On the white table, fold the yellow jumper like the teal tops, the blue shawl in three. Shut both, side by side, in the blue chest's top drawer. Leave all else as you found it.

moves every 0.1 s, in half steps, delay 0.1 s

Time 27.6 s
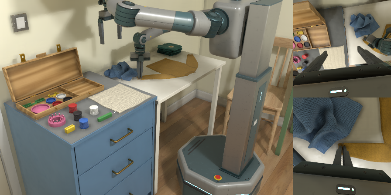C527 R488693699500600500598501519006e556608748 L448618659500600500563500578128e477563580

hold
hold
hold
hold
hold
R506502501
hold
R503504500
R503504500
hold
hold
hold
hold
hold
hold
R503502500
hold
hold
R503504500
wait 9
R503502500
hold
R503504500
hold
hold
hold
hold
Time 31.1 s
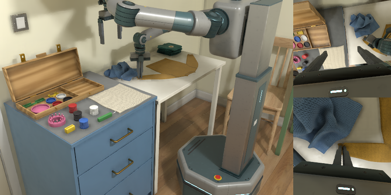C527 R488693699500600500598500519006e556608748 L447618659500600500563500578128e477563580

hold
hold
hold
hold
hold
R503502500
hold
R503504500
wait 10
R507492502
R511478504
R516458510500500500495
R520442515
R522436518500496500500
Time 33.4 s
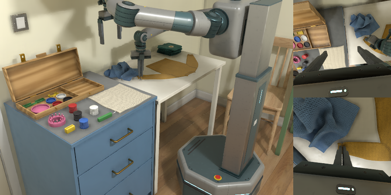C527 R490687701500600500598500519004e557604752 L447618659500600500563500578128e477563580

R525436521500492500500
R527438524500490497500
R527440527500488497500
R528440529499486498500
R529442530500484500500
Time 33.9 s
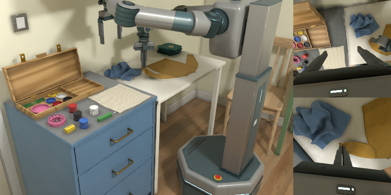C527 R495674706500600500596500527004e560596761 L447618659500600500563500578128e477563580

R532444533500482500500
R534446532500482500500
R533448535500482500500
R534450536500484500500
R536450538500482497500
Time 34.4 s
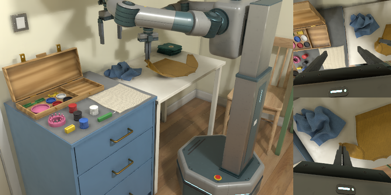C527 R502662714499600500592501540004e566588771 L447618659500600500563500578128e477563580

R539452538500482497500
R537454540500482500500
R540456540500482500500
R539456543500480500500
R541456544502480499500
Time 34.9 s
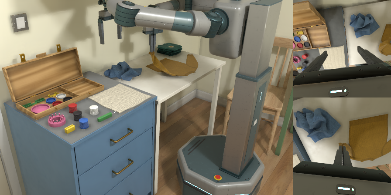C527 R510652723499600500585501552004e573582780 L447618659500600500563500578128e477563580

R541458544499480498500
R542462543499482498500
R542466546500482500500
R545472546502480499500
R546476548502480499500
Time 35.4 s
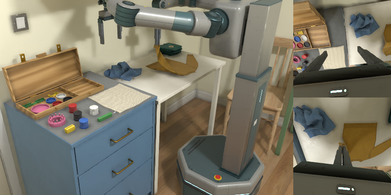C527 R519644733500600500576500565004e583578789 L447618659500600500563500578128e477563580

R547480549500480500500
R547482549500480500500
R549484551500480500500
R549486551500480497500
R549490551500480497500
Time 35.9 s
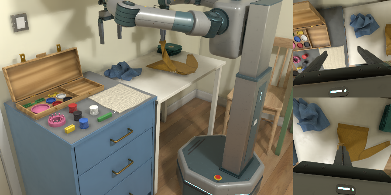C527 R529640744500600500565500576004e595576798 L448618659500600500563500578128e477563580

R549496551500480500500
R549504548500480500500
R549512548500480500500
R548518546500480500500
R546524548500480500500
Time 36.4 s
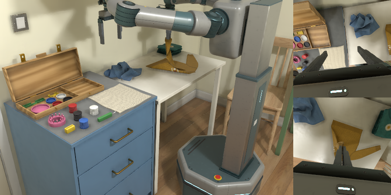C527 R539642755500600500553500585004e608578805 L448618659500600500563500578128e477563580

R544530545500482500500
R539528538502484499500
R530524527502488499500
R518514516
R511506507500496500500
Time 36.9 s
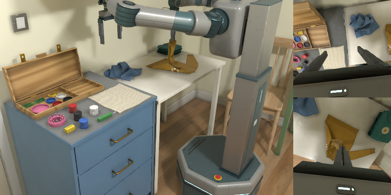C527 R546647763500600500543500590004e617582809 L448618659500600500563500578128e477563579

hold
hold
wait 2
R502498499497500503500 L511502514500500500496
R502498499494500505500 L519508531500500500487
R503500500489500509500e532506511 L530518553
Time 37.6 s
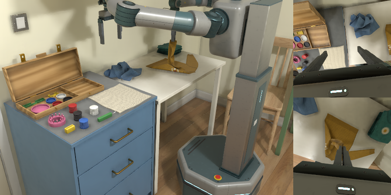C527 R547648763500600500542500591004e618582809 L448618659500600500563500578125e477563580

R503500500484500513500 L538524570500500500492
R503498500483500514500 L543528579
R503498500483500514500 L544532580500500500491
R503498500483500514500 L544532580e485502571
R502498499481500515500 L544534577501500502492e486504572
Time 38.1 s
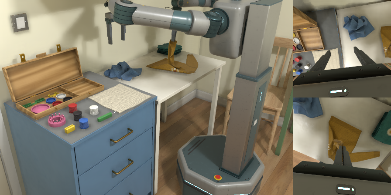C527 R547648763491599488542515590004e629585812 L456625676500600500562500578098e473564594

R503498500483500517500 L544534577e489502573
R503498500484500515500 L546534576501500502491
R502498499484500515500 L546536576
R502498499483500514500 L545538575500502500494
R502500499483500514500 L542538574
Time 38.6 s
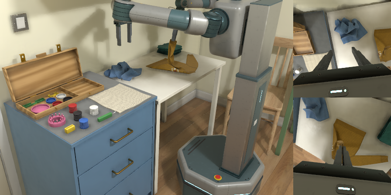C527 R547648763480595475539531587004e639590814 L466633693499600500563501578075e471565610

R502498499484500513500 L542538574502500499493
R502498499486500511500 L543538576
R502496499486500511500 L545540575503500500494e504516582
R502498499486500511500 L543542576
R502498499486500511500 L543542576500500500494
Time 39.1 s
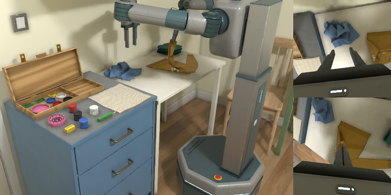C527 R547648763471589464536544582004e648594814 L475642711500600500563500578062e471569628

R502500499486500511500 L545542575500500500500
R500498497486500511500 L543544573501500502494
R500498497487500513500 L542546571
R500498497487500513500 L542548569503500500493e520530579
R500498497486500511500 L543548566e523526576
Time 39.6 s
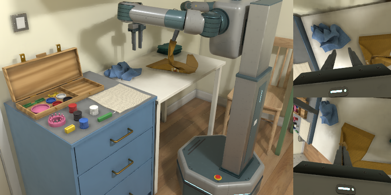C527 R547648763464582455531556577004e655598814 L484653728500600499563501578043e475575646

R500496497486500511500 L543550563500500500495
R502498499488500510500 L543554560
R502496499489500509500 L541556557501500502495
R500498497492500506500e512502498 L541560554503500500500
R499498496494500505500e506504498 L541562551503500500495
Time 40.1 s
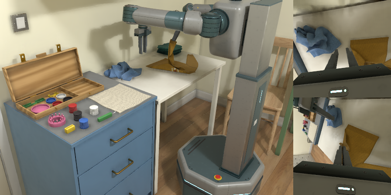C527 R547648763458574448527565571004e659601813 L494665742500600499563501578033e481582661

R500498497495500504500e504500499 L540566550
R500498497495500504500e506510498 L539568546
Re504506499 L530560537
R500498497497500503500 L524546527
L514526514
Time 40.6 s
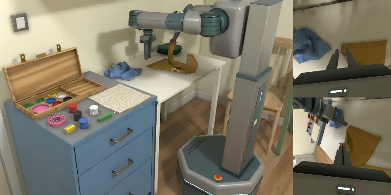C527 R547648763456571445525568569004e661601813 L502680753500600499563501578028e487591673

L507510505503500500497
L502500499501500502497
L500498497500500500500
hold
hold
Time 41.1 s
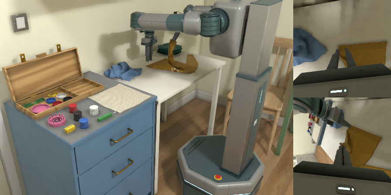C527 R547648763455570445524569568004e661602812 L503682754500600500563500578025e488592673

hold
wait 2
R499498493 L501496494
R498498491
hold
L500496497
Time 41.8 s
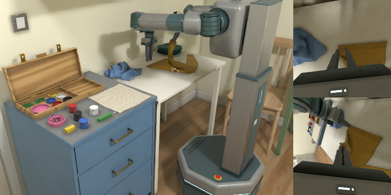C527 R547648763456570445524569568004e661602813 L503682754500600500563500578025e488592673

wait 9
L500500497
L500504497
L500508497
L500510497
L500512497
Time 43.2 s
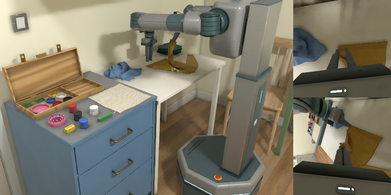C527 R547648763455570445524569568004e661602813 L503683754500600500563500578025e488593673

L500512497
L500512497
L500512497
L500512497
L500512497
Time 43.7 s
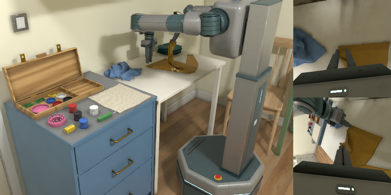C527 R547648763455570445524569568004e661602813 L503686754500600500563500578025e488595673

L500512497
L499512496
L499512496
L497512497
L499512498
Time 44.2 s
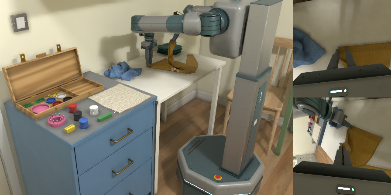C527 R547648763455570445524569568004e661602813 L503689754500600500563500578025e489597673

L500512497
L500512497
L500512497
L500512497
L500512497
